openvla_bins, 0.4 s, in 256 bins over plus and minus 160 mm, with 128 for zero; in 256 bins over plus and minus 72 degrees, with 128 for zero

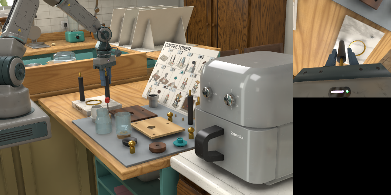R -188 -71 1802, 4 96 28, -54 26 -80, 31. Base. Camera 1422, -5 -96 -27

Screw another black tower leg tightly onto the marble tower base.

128 128 128 124 48 105 72 128 128 128
